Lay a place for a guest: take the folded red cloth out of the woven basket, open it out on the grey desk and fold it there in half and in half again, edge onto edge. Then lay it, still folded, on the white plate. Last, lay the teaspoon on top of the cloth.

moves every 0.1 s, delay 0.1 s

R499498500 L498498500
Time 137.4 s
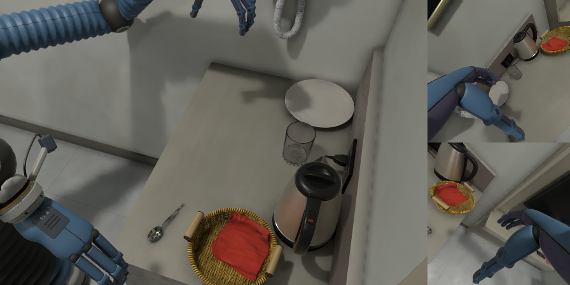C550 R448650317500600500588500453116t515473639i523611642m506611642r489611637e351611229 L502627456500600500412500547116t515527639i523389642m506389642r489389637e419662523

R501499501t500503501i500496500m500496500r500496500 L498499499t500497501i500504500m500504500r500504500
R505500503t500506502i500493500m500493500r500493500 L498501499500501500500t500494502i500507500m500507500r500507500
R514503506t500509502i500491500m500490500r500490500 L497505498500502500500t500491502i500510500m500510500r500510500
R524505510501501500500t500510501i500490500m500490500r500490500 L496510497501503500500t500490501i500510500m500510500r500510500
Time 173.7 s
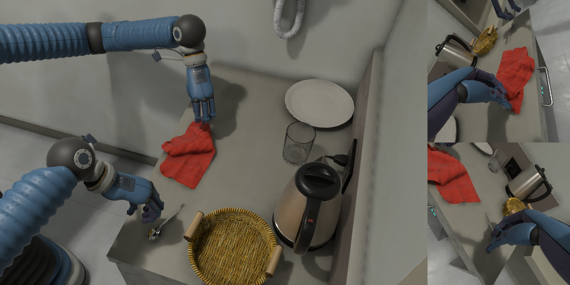C550 R456693363495600500600505503020t515524644i523559642m506559642r489560637e375631253 L487696444499600505463495593019t515475645i523441642m506441642r490440638e394691531

L489498485500482500500
L489498485500483500500
L489498485500483499500
L489498485500482499500
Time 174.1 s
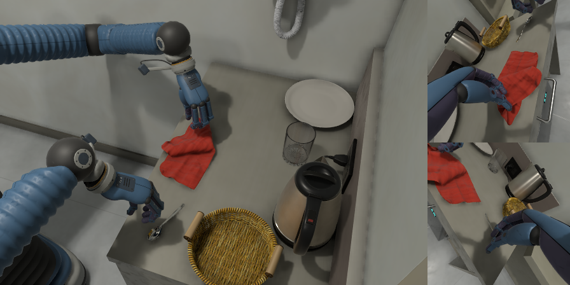C550 R456693363495600500600505503020t515524644i523559642m506559642r489560637e375631253 L483696437497600504440495580020t515476645i523441642m506441642r490440638e393693531

L489498485499482500500
L489498485499482500500
L489498485500482499500
L490498485500483499500
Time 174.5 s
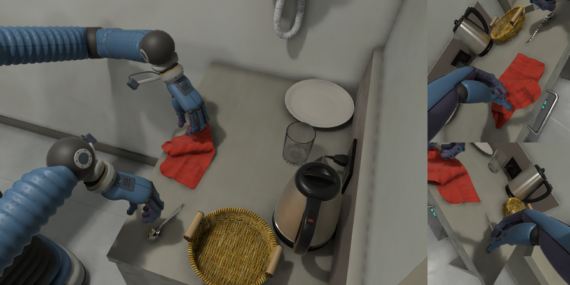C550 R456693363495600500600505503020t515524644i523559642m506559642r489560637e375631253 L479696431497600503421496561020t515476645i523441642m506441642r490440638e393695530

L490498485500483500500
L489498485500482500500
L489498486500482500500
L489498486500483499500
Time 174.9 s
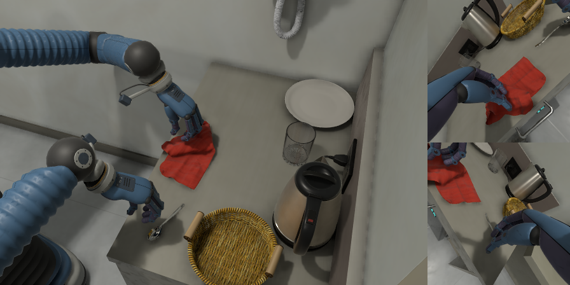C550 R456693363495600500600505503020t515524644i523559642m506559642r489560637e375631253 L475696425497600502408496538020t515476645i523441642m506441642r490440638e396697526

L489498485500483499500
L490497486500484500500
L492498489500487500500
L494498493500491500500
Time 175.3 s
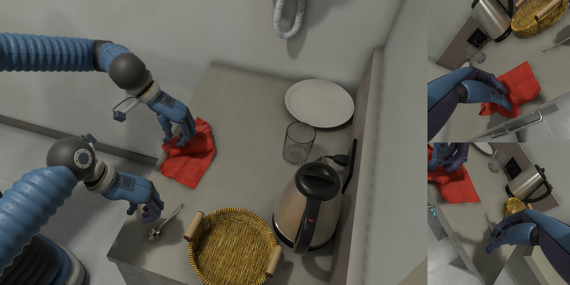C550 R456693363495600500600505503020t515524644i523559642m506559642r489560637e375631253 L471696419497600501401497514020t515476645i523441642m506441642r490440638e401701519

hold
L499497499
hold
hold
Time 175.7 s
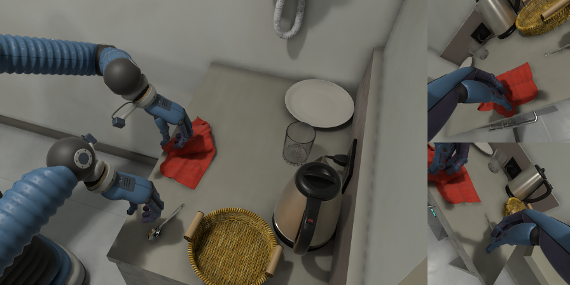C550 R456693363495600500600505503020t515524644i523559642m506559642r489560637e375631253 L469696417497600500400497506020t515476645i523441642m506441642r490440638e403703516

L499502504500502499500
L499506509500505498500
L499512514500507497500
L499516515499507497500
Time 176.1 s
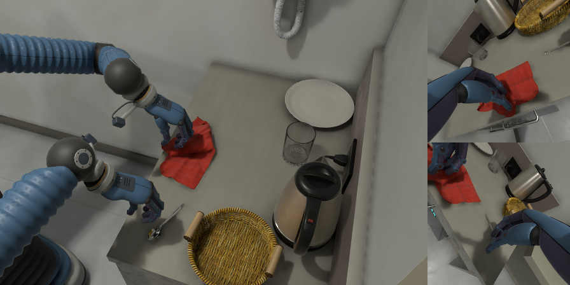C550 R456693363495600500600505503020t515524644i523559642m506559642r489560637e375631253 L470697419498600501400498509020t515476645i523441642m506441642r490440638e400702519

L499516511499505498500
L499512504
L499508500
L499505499
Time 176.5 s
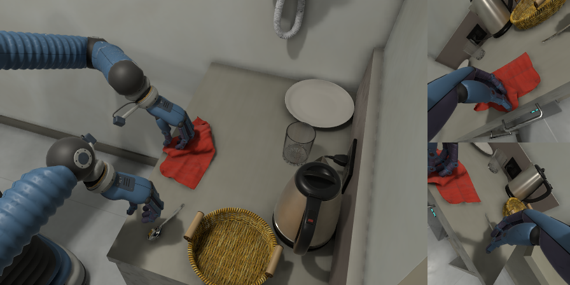C550 R455693363495600500600505502020t515524644i523559642m506559642r489560637e375631253 L470704423501600500401501516020t515476645i523441642m506441642r490440638e392702525

hold
hold
hold
hold
L499499500t499501500
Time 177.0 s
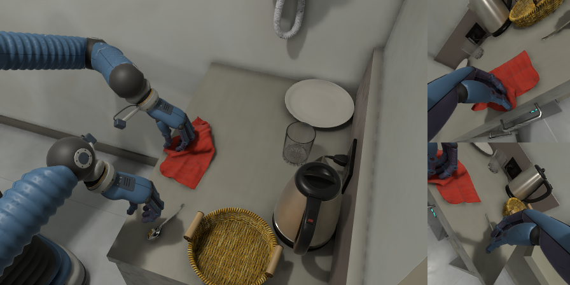C550 R456693363495600500600505503020t515524644i523559642m506559642r489560637e375631253 L470706423501600500401501516020t515476645i523441642m506441642r490440638e391703526

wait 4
Lt500499500i500502500m500502500r500502500
Lt500496500i500505500m500505500r500506500
Li500506500m500505500
L499499499t500496500i500506500m500505500r500506500
Lt500496500i500506500m500505500r500506500
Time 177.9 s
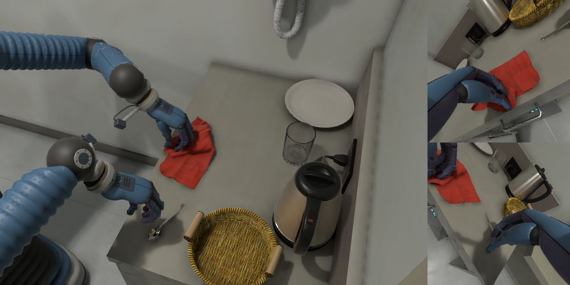C550 R456693363495600500600505503020t515524644i523559642m506559642r489560637e375631253 L470706423501600500401501516014t514474645i523446642m506445642r490445638e391703526

Lt501496500i500506500m500506500r500506500
L499499500t501496500i500506500m500506500r500506500
Lt500496500i499506500m500506500r500506500
Lt500496499i499506499m500506499r500506499
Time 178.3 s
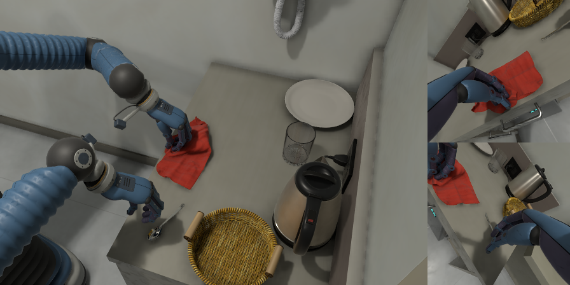C550 R456693363495600500600505503020t515524644i523559642m506559642r489560637e375631253 L470706423501600500401501516003t515471644i524453643m506452643r490453638e391703526

Lt500496499m500505499
Lt500495499
Lt500496500m500502499
Lt501492500i498505498m500503498
Lt501488499i498507496m499505497
Li498507497
hold
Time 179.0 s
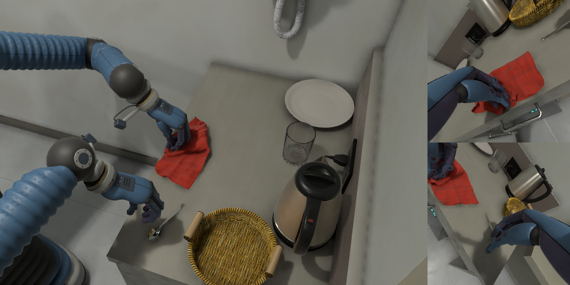C550 R456693363495600500600505503020t515524644i523559642m506559642r489560637e375631253 L470706423501600500401501516000t515470644i523457643m506456643r490459637e391703526

Lm500504498
hold
Lt501488499
L499498500
L500494501501502501500
L501488503501504501500
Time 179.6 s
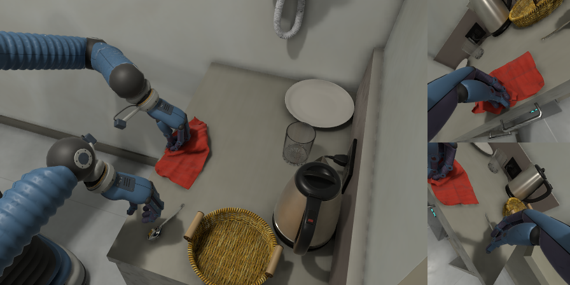C550 R456693363495600500600505503020t515524644i523559642m506559642r489560637e375631253 L470706423500600500401500517000t514469644i523457643m506457642r490459637e391703526

L503479505500506501500
L504473506500507502500
L504475505500506502500
L502483503501505501500
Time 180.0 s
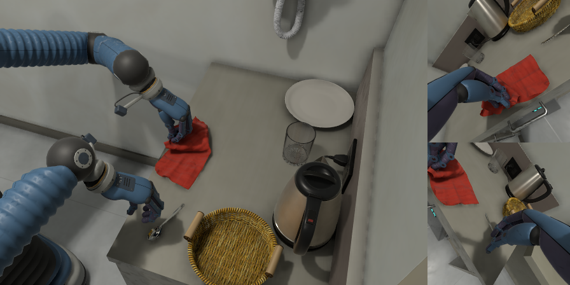C550 R456693363495600500600505503020t515524644i523559642m506559642r489560637e375631253 L472698426498600501403498525000t514469644i523457643m506457642r490459637e394698527

L501491501
hold
L499498500
hold
hold
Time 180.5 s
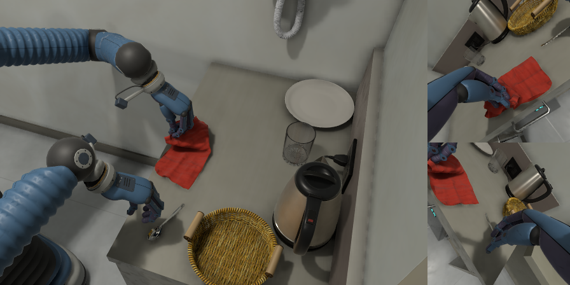C550 R456693363495600500600505503020t515524644i523559642m506559642r489560637e375631253 L472695426497600501404497528000t514469644i523457643m506457642r490459637e395696528

Le498516490
Le497529481
Le497533476
Le498532475
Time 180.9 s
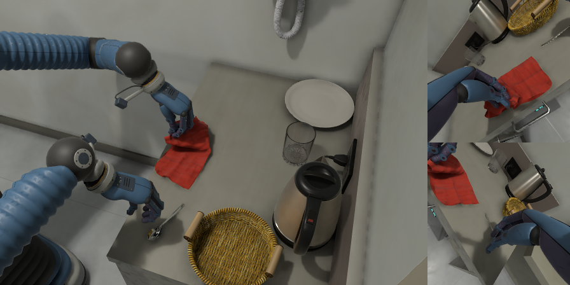C550 R456693363495600500600505503020t515524644i523559642m506559642r489560637e375631253 L472695426497600501404497529000t514469644i523457643m506457642r490459637e395701524

L499498500500500500500e498531474
Le498529473
Le498523477
hold
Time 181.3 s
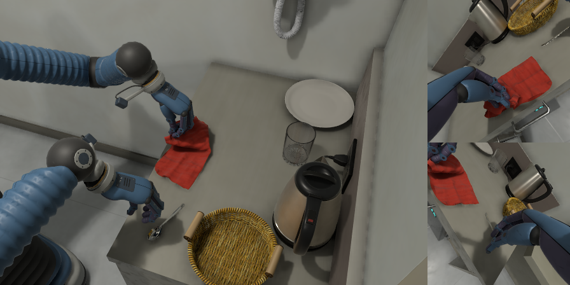C550 R456693363495600500600505503020t515524644i523559642m506559642r489560637e375632253 L472695426497600501404497528000t514469644i523457643m506457642r490459637e394714513

hold
hold
hold
R500499502 L500497502500502500500
R501499507 L502495505500505500500
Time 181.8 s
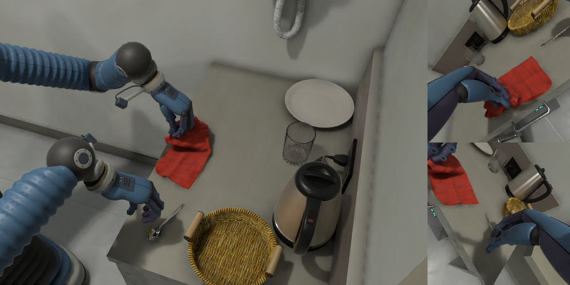C550 R456693363495600500600505503020t515524644i523559642m506559642r489560637e375631253 L472695426497600501404497529000t514469644i523457643m506457642r490459637e394717510

R503499515 L506494509500509501500
R506499524 L509493514501513501500
R509500532 L511493517501515501500
R510501538 L512494518500515501500
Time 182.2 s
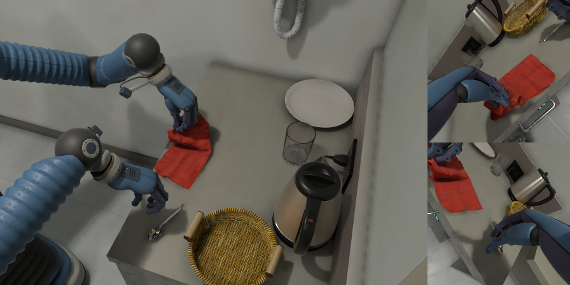C550 R458694371495600500600505503020t515524644i523559642m506559642r489560637e378632259 L476693431496600503410495543000t514469644i523457643m506457642r490459637e394714513

R510501541 L512495518500515500500
R510501541 L511497518500516500500
R510501538 L511499519500516500500
R508500532 L511501520500515500500
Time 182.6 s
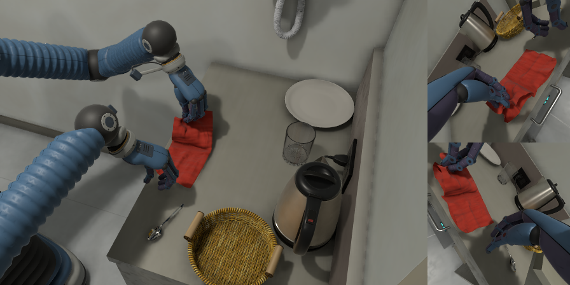C550 R463695389495600499600505503020t515524644i523559642m506559642r489560637e386632274 L481693439496600503422495563000t514469644i523457643m506457642r490459637e393710518

R505500523 L509501516500512499500
R503499515 L505500511500508500500
R501498507 L502499505500505500500
R500498502
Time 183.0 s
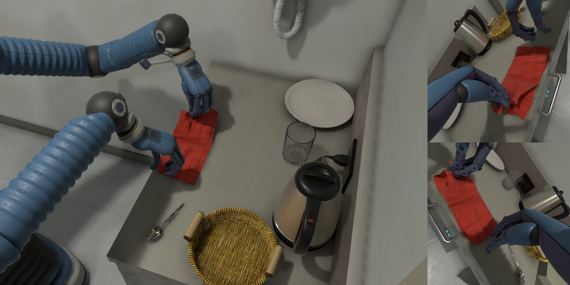C550 R465696398495600499600505503020t515524644i523559642m506559642r489560637e391633284 L485694446496600504433495574000t514469644i523457643m506456642r490459637e392708521

hold
hold
R499500503 L499497500
R499503507
R500507515e505521516 L499498500
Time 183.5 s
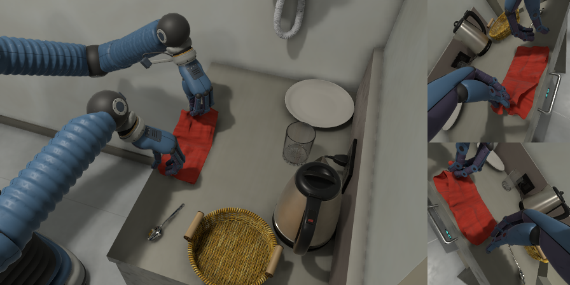C550 R465696399495600500600505503020t515524644i523559642m506559642r489560637e391633285 L485694446497600504434495575000t514469644i523457643m506456642r490459637e392708521

R501510520e506533522
R501514518500500499500e505528520
R500513512
R499511506
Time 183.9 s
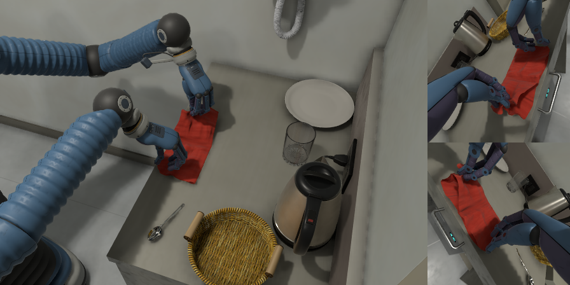C550 R466701406495600500600505503020t515524644i523559642m506559642r489560637e393642291 L485694446497600504434495575000t514469644i523457643m506456642r490459637e392708521

R500507501
R499505499
R499503499
R499501500
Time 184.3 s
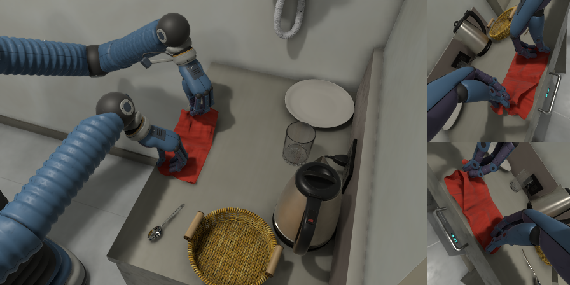C550 R466705407496600500600504503020t515524644i523559642m506559642r489560637e393644293 L485694446497600504434495575000t514469644i523457643m506456642r490459637e392708521

hold
hold
hold
Rt500504500i500497500m500497500r500496500
Rt500505500i500496500m500495500r500495500
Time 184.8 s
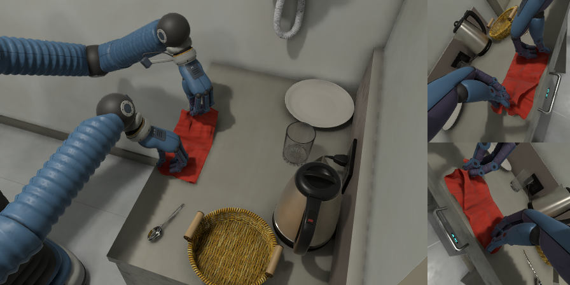C550 R466706408496600500600504503020t515524644i523559642m506559642r489560637e393644293 L485694446497600504434495575000t514469644i523457643m506456642r490459637e392708521

Rt500505500i500495500m500495500r500495500
Rt500505500i500495500m500495500r500495500
Rt500505499i500495500m500495500r500495500
Ri500495500m500495500r500495500
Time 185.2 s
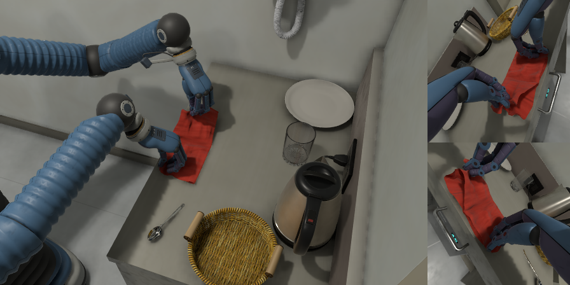C550 R466706408496600500600504503008t514529644i523552642m506552642r489553638e393644293 L485694446497600504434495575000t514469644i523457643m506456642r490459637e392708521

Rt500505499i500495500m500495500r500495500
Rt500505499i500495500m500495500r500495500
Rt500505499i500495500m500495500r500495500
Rt500501500i500494500m500494500r500495500
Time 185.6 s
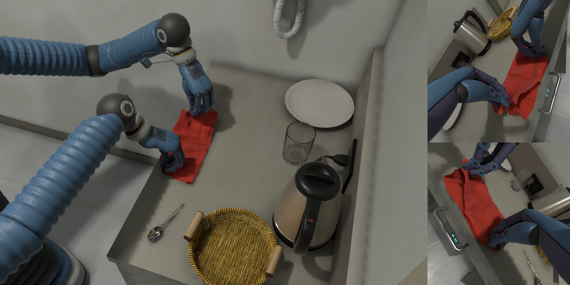C550 R466706408496600500600504503000t515535644i523547643m506547643r489546638e393644293 L485694446497600504434495575000t514469644i523457643m506456642r490459637e392708521

Rt500503500i499498499m500498499
Rt500508500i498496498m499497498
Rt501514499i498495497m499497497
Rt501514499
Rm500496498
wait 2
R500495499
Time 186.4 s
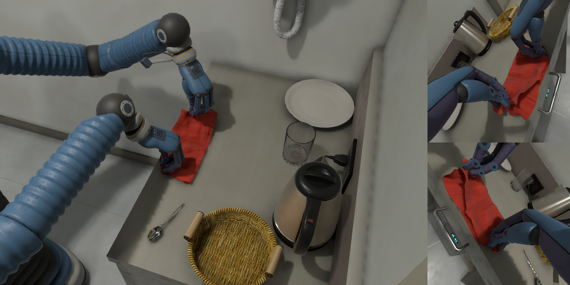C550 R466706408496600500600504503000t515535644i523545643m506546642r489542638e393644293 L485694446497600504434495575000t514469644i523457643m506456642r490459637e392708521

R502490499
R504483499
R505478499
R504480499
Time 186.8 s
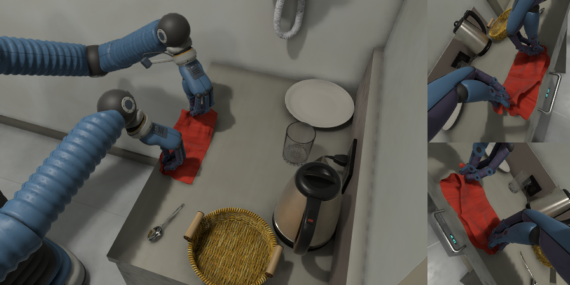C550 R468702407496600500600504503000t515535644i523545643m506546643r489542638e393642293 L485694446497600504434495575000t514469644i523457643m506456642r490459637e392708521

R502486500
R501492500
hold
hold
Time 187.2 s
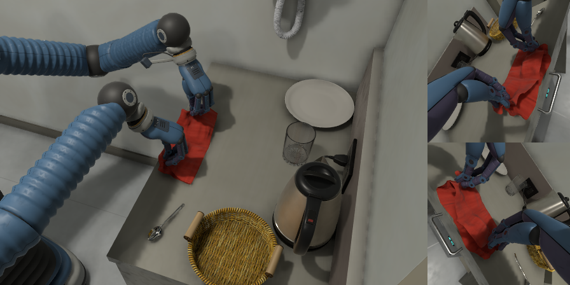C550 R469697407496600500600504503000t515535644i523545643m506546643r489542638e393639294 L485694446497600504434495575000t514469644i523457643m506456642r490459637e392708521

hold
R500495499 L500495499
R502490498 L502491499500499499500
R506483496500500499500 L506483499499497499500
R511474495500500498500 L510474499498495498500
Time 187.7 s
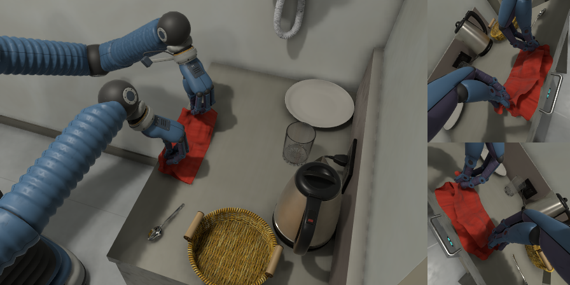C550 R470695407496600500600504503000t515535644i523545643m506546643r489542638e393638294 L486692446497600504433495574000t514469644i523457643m506456642r490459637e393707521

R514468493501500498500 L513469498498495498500
R514466493501500498500 L514467498498495498500
R514465493500500497500 L514465497498495498500
R513464494500500497500 L514462497498497497500
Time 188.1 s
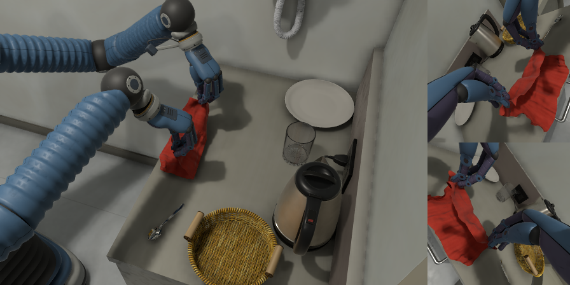C550 R477682404499600500600501503000t515535644i523545643m506546643r489542638e393632293 L492679445499600501428499569000t514469644i523457643m506456642r490459637e400702520

R513461494500500497500 L514461496498499497500
R514459493500500496500 L514460495497500497500
R515458493500500495500 L514459494497500497500
R516459493500500495500 L516460494497500496500
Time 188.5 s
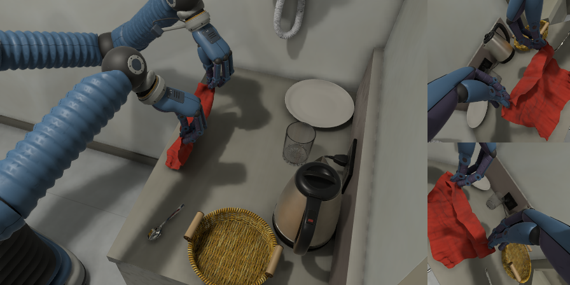C550 R484666402504600500600496503000t515535644i523545643m506546643r489542638e393623294 L499664443503600497427504568000t514469644i523457643m506456642r490459637e409693518

R518461492500500496500 L520465493497500496500
R522467491500501496500 L523471492497500497500
R525474490500500495500 L525478490497500497500
R526481490500500495500 L525484490497500497500
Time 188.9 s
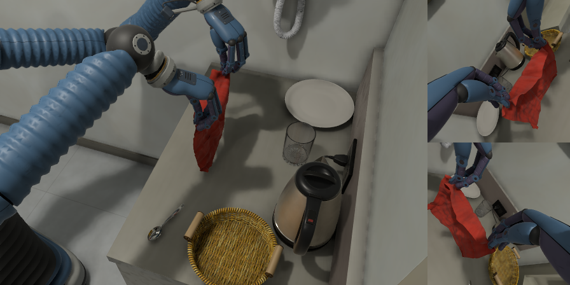C550 R493651399510600500599490502000t515535644i523545643m506546643r489542638e393615296 L509650440507599493427510567000t514469644i523457643m506456642r490459637e418685513

R526486489500500496500 L526489490498500497500
R527490489500500496500 L527492490498500497500
R528494488500500496500 L527495490498500497500
R528497489500500496500 L527497490498500497500
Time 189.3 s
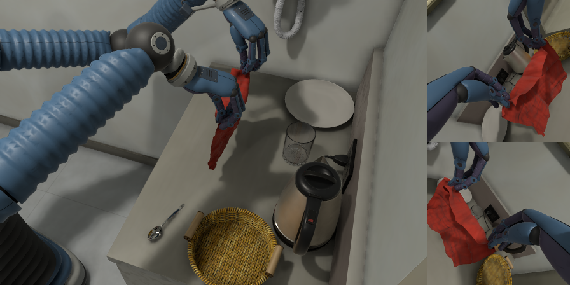C550 R506647394515599500599485502000t515535644i523545643m506546643r489542638e393613299 L521647436511599490427515567000t514469644i523457643m506456642r490459637e425682506

R528498489501500497500 L527497490498499497500
R528498489501500497500 L527497490498500497500
R524498490500500497500 L523498491498500497500
R517498493500500497500 L516497493
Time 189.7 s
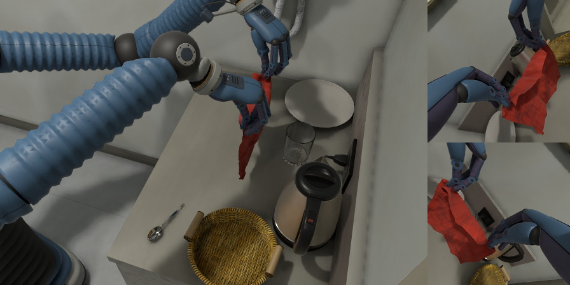C550 R519647390519598501598481503000t515535644i523545643m506546643r489542638e394614303 L534647432514598487428519567000t514469644i523457643m506456642r490459637e431680498

R509497495 L508497496
L502497498
hold
R498498500
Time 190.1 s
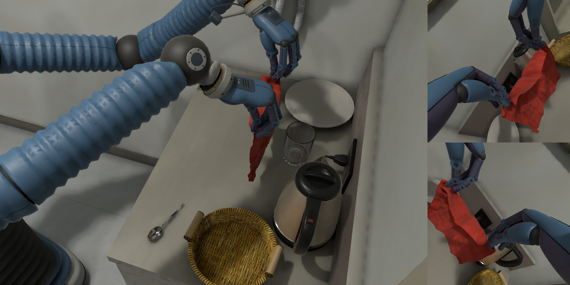C550 R523647388521598501598479502000t515535644i523545643m506546643r489542638e395615306 L537647430515598486428520566000t514469644i523457643m506456642r490459637e433679495

hold
hold
hold
hold
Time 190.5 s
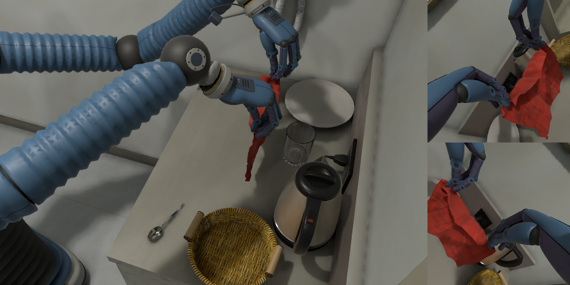C550 R523647388521598501598479502000t515535644i523545643m506546643r489542638e395615306 L537647430515598486428520566000t514469644i523457643m506456642r490459637e433680495

hold
hold
hold
hold
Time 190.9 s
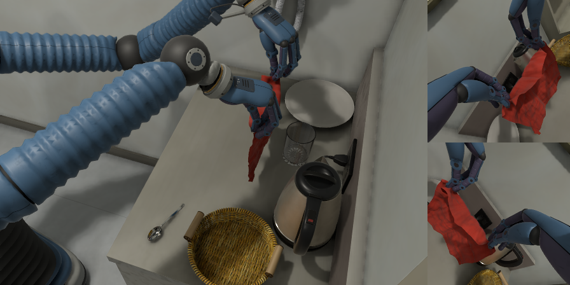C550 R523647388521598501598479502000t515535644i523545643m506546643r489542638e395615306 L537647431515598486428520566000t514469644i523457643m506456642r490459637e433680495

hold
hold
hold
hold
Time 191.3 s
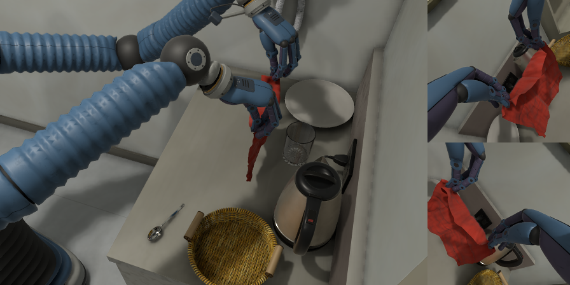C550 R523647388521598501598479502000t515535644i523545643m506546643r489542638e395615306 L537647431515598486428520566000t514469644i523457643m506456642r490459637e433680495

hold
hold
hold
hold
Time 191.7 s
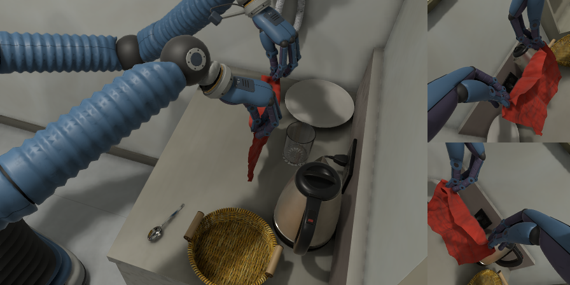C550 R523647388521598501598479502000t515535644i523545643m506546643r489542638e395615306 L537647431515598486428520566000t514469644i523457643m506456642r490459637e433680495

hold
hold
hold
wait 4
R498501500 L498500500
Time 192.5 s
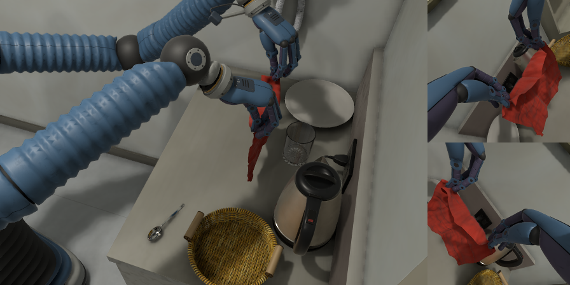C550 R523647388521598501598479502000t515535644i523545643m506546643r489542638e395615306 L537647431515598486428520566000t514469644i523457643m506456642r490459637e433680495

R497506500 L497506500
R495513501500500501500 L495513501501500501500
R493519502500500502500 L494519502
R490522503500500502500 L491521503501500501500
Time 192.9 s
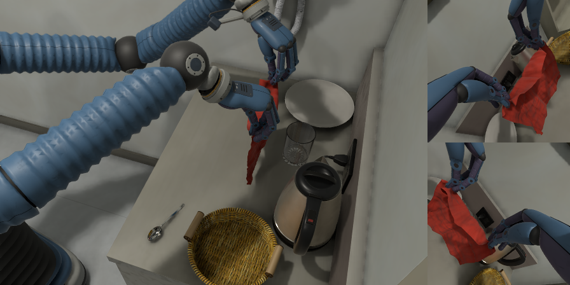C550 R522651389520598501598480502000t515535644i523545643m506546643r489542638e395616305 L536651431514598487428519566000t514469644i523457643m506456642r490459637e431681496

R486522503500500502500 L487521504502500502500
R482519505500500502500 L483519505
R479517506500500502500 L479517506501500501500
R478517508500500503500 L477517507501500502500
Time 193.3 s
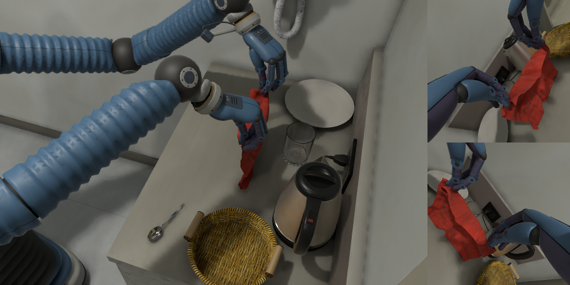C550 R516661391517599501599483502000t515535644i523545643m506546643r489542638e395620302 L531661433513599489427517567000t514469644i523457643m506456642r490459637e426686501

R477516507 L477516507502500502500
R477516507500500503500 L476517507502500502500
R476518508500500504500 L475517507502500503500
R475519510500500504500 L475518508503500503500
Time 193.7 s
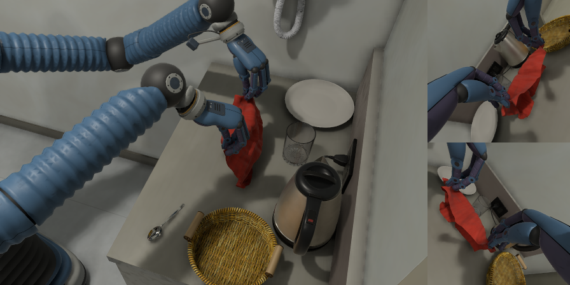C550 R507669394513599501599487502000t515535644i523545643m506546643r489542638e394623298 L521669436510599491427513567000t514469644i523457643m506456642r490459637e418691509

R474520509499500504500 L475519508503500503500
R474519508500500504500 L475520507503500503500
R475519508500500504500 L475519507503500503500
R476519507500500504500 L475518508502500503500
